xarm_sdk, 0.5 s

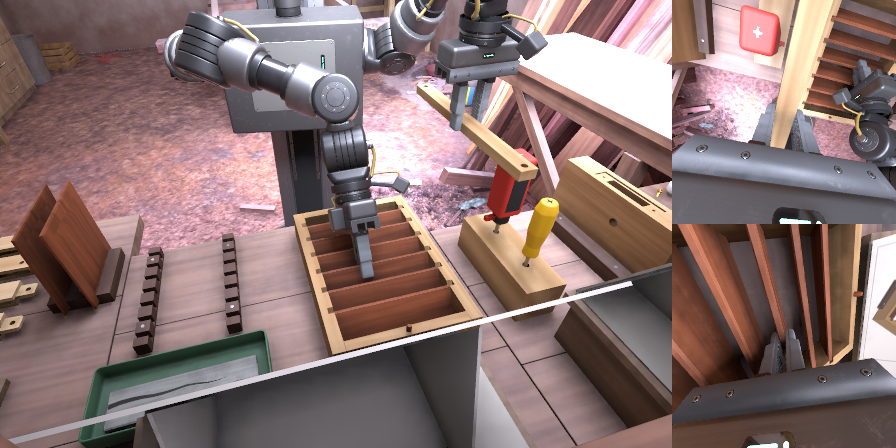R 649 128 44, 56 12 -82, 80 17 58, 7. L 530 301 254, 0 0 -100, 21 -98 0, 25. Base. Camera 1103 71 530, -77 2 -64, 5 100 -3
right.set_servo_cartesian([648.8, 128.1, 43.9, 144.9, 0.0, 101.9])
right.set_gripper_position(54)
left.set_servo_cartesian([529.6, 300.9, 253.6, -179.8, 0.1, 11.9])
left.set_gripper_position(194)
base.move(0.0, 0.0, 0.0)

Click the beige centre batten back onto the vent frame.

right.set_servo_cartesian([648.9, 128.2, 42.7, 144.9, 0.0, 101.9])
right.set_gripper_position(155)
left.set_servo_cartesian([529.8, 301.0, 253.6, -179.8, 0.1, 11.9])
left.set_gripper_position(0)
